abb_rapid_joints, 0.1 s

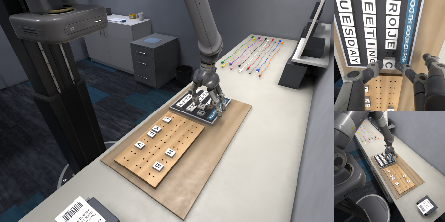R joints -31 67 -10 89 12 30 12, 576 230 864, -1 -1 -100, 99 -16 -1, 29, tips 0 -28 176, 30 95 176, 0 24 178, -30 98 175. Torso joints 977. Camera 755 -491 1373, -36 71 -60, 90 44 -2
MoveAbsJ [-31.4,66.8,-9.5,89.4,11.8,30.3,11.5], vmax, fine, tool0;
g_MoveTo 29.0;
Set_thumb [0.0,-27.9,175.8];
Set_index [30.3,95.2,176.3];
Set_middle [0.0,24.4,177.8];
Set_ring [-30.3,98.4,175.1];
Set_torso [977.4];

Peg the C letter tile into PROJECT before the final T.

MoveAbsJ [-32.7,69.7,-9.7,85.3,11.9,31.2,12.8], vmax, fine, tool0;
g_MoveTo 14.2;
Set_thumb [0.0,-21.3,174.1];
Set_index [30.3,94.6,176.5];
Set_middle [0.0,14.9,175.3];
Set_ring [-30.3,98.0,175.3];
